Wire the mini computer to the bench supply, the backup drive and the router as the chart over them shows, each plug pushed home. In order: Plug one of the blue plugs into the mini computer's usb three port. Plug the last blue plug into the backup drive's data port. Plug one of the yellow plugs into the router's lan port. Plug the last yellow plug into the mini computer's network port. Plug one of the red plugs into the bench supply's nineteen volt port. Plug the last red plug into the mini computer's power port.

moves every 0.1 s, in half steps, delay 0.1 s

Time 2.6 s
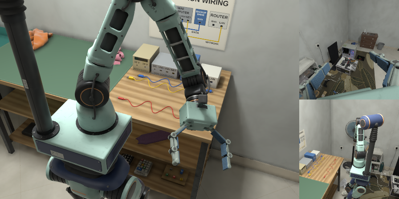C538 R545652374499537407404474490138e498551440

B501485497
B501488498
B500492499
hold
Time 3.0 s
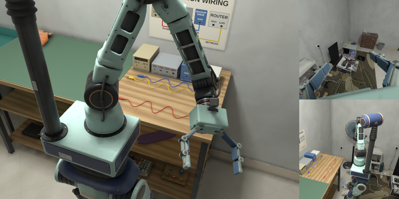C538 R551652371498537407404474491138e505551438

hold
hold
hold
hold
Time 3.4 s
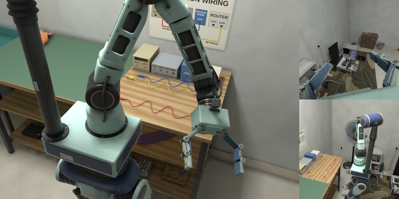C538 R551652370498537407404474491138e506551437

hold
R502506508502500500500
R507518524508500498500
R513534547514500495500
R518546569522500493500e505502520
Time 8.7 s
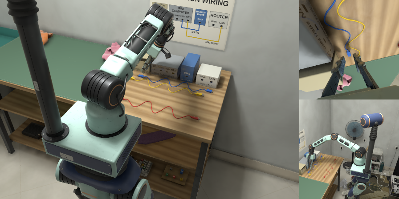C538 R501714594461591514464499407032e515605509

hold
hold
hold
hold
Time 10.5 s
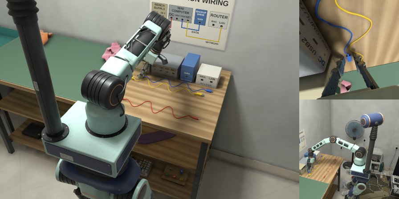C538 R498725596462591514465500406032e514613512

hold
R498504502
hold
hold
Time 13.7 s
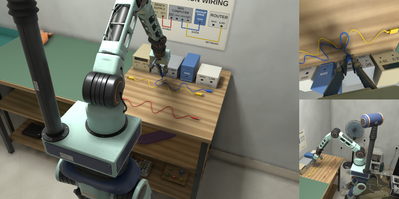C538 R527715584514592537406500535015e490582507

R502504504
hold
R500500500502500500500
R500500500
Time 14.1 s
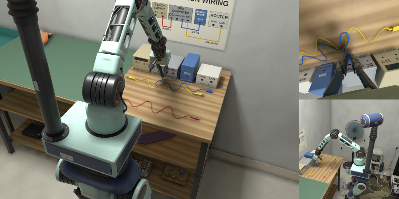C538 R527717585515592537407500536015e490585509

hold
hold
hold
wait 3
R508500502
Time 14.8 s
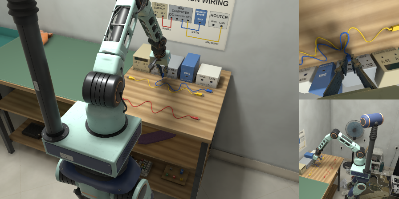C538 R527717585515591538407500536015e490584509

R514500505498502500500
R515500509
R511500511
R507500512
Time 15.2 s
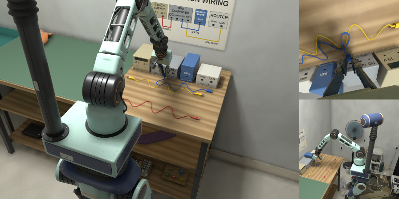C538 R530717587515592537407500537015e490586509

R505500510
R505500510
R505500510
R505500510
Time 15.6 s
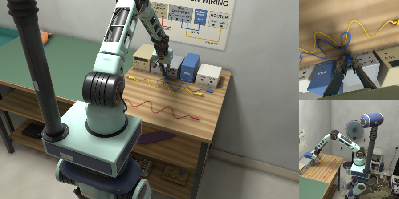C538 R531717589515592537407500537015e490587511

R505500512
R507500514
R507500516
R509500519
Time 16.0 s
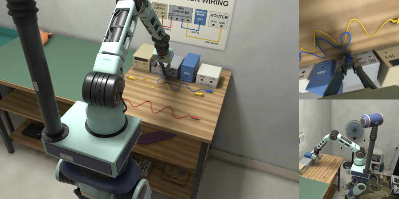C538 R531717590514592536407500537015e490589511

R509500521
hold
hold
R504500508
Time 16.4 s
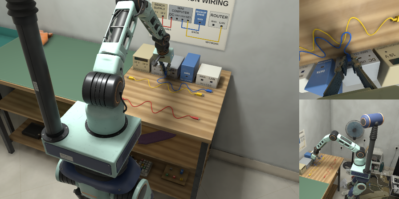C538 R531717591514592536407500537015e490590512

R502500502
R500500498
R500500496
R500500496
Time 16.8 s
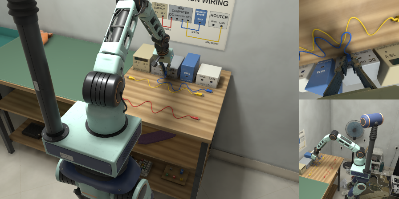C538 R531717591515592537407500537015e490589511

hold
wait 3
R500500496500500500514
R500500496500500500510
hold
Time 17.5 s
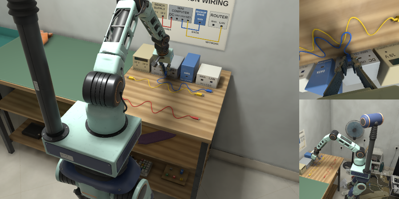C538 R531717591515592537407500537017e491588511

R498500500
R496490494
R495470486500502500500
R497454478500510500500e467466484
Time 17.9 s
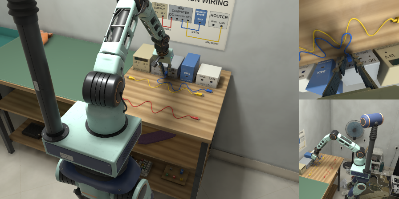C538 R531717590515592537407500537025e490587511

R500452468500522500500
R508460464500530500500
R522470461500536502500
R534482462498538502500
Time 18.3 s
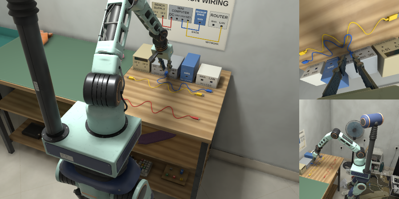C538 R532707584520591535413500550025e482580507

R540492462498538500500
R542496465500538500503
R544498465500538498500
R546498467500538498500
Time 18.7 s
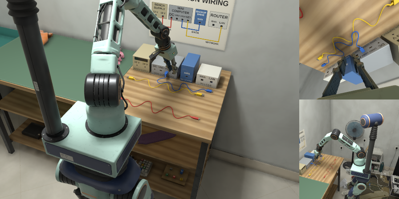C538 R540704576529592528431500572025e475580508

R546500471500538500496
R550502475500538500500
R553502477500538500500
R553504481500538500500
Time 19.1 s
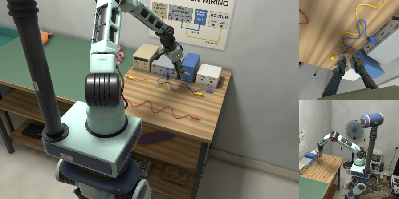C538 R550704569536592518454500589024e471585511

R555504485500538498500
R557506491500538498500
R557506493500538498500
R558508496500536500503
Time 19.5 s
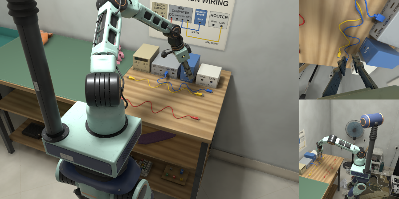C538 R562705566540591507481500598024e472595517

R558510496500538500503
R558512496500538498503
R556514495502536498495
R552520497502534498500
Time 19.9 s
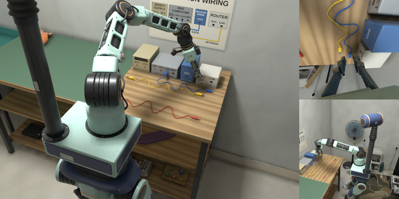C538 R574707565540591495510501600027e479608522

R542526497502530500500
R530530498502522500500
R518528497500514498500
R508522498500506498500
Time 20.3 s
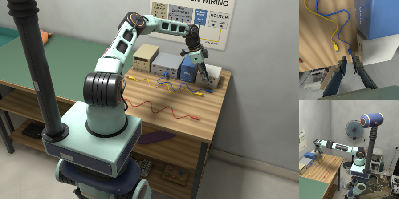C538 R584713564538591487532501595022e490620523

hold
hold
hold
hold
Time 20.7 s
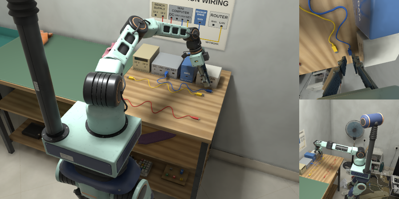C538 R585715564539591486534500594022e491623523

hold
R502512502500494500504
R506526504500488500503
R510538503500484500500
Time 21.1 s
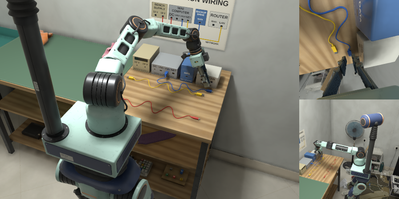C538 R585717564539591487532500595024e491623523

R510540501500484500500e504520502
R508534500500490500500
R506528500
R504520500
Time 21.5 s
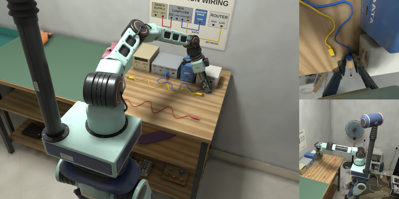C538 R587725564540591490523500597025e493627523

R504510500
R502506500
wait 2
R502506500502500500490
R502506500502500500490
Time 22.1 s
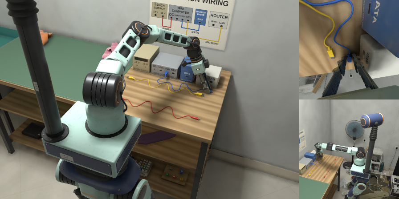C538 R587726564540591490523500597025e493628523

R502506502500500500477
hold
hold
hold
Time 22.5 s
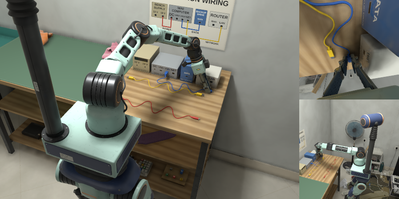C538 R587727564540591490523501597015e494628523

R498498498502496500500
R495482490500490500500
R491466481500484500500
R489460479500474500500
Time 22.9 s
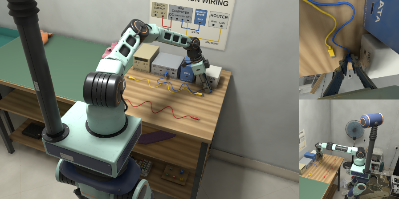C538 R587725563540591492519500598015e492625523

R485462479498468500500
R479462479498466500500
R471464484498464500500
R465470488498464500500
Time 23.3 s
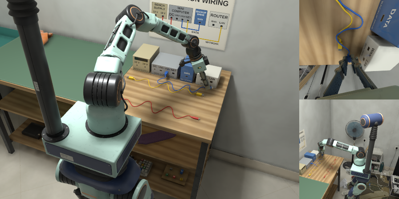C538 R584717559542591502497499600015e487608521

R460476494498464502500
R456482497498464502500
R456488501498464502500
R456492505500462500500
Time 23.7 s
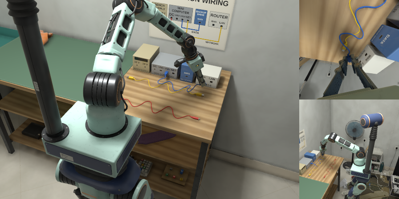C538 R575711557539591513470500595015e487592514

R457494509500464500500
R457496513500464502500
R457498517500462502500
R459500520500462500500
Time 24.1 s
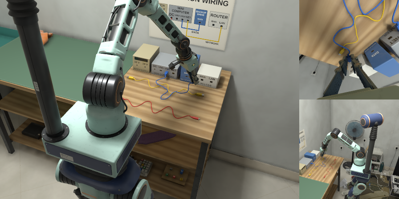C538 R566709559534591523444500583015e491582507

R462502524500464500500
R464506526500464500500
R468510530500462500500
R474516532500462500500
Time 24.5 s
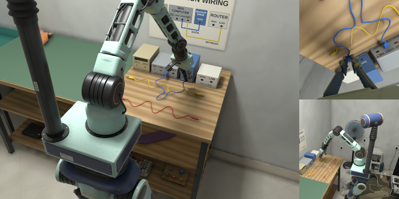C538 R557710564527591532424500565015e498578501

R484522533500466502500
R494524530500470502500
R502524526500478500500
R507522522500486500500
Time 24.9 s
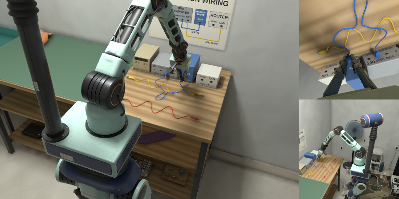C538 R553714571518591537410500543015e508581499

R505516516
R504508506
hold
hold
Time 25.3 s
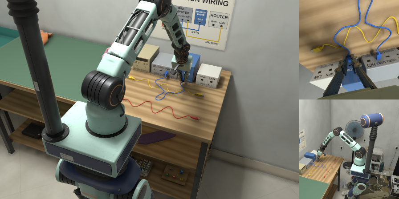C538 R554718575515591538407500537015e512586500

hold
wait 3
R506498502502500498500
R510498505504500498500
R512498507
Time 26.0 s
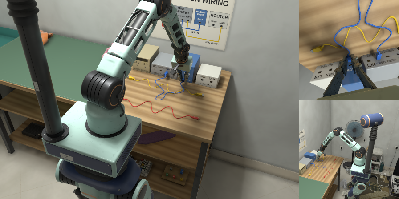C538 R555717575516591539407500538015e512586500

R511498509502500498500
R507498510
R503500510
R503500510
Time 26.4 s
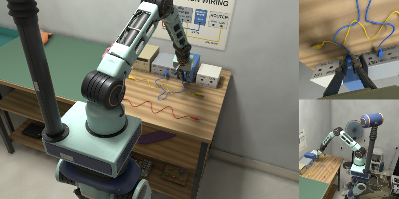C538 R557717577517590540407500538015e513586500

R505500510
R505500510
R505500512e496506508
R507500514e495508510
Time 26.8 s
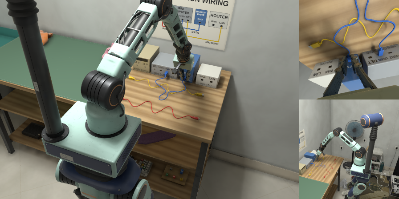C538 R557717578516590540407500537015e513588501

R509500517e496508508
R509500519e498510508
R511500521e500508506
Re502506504
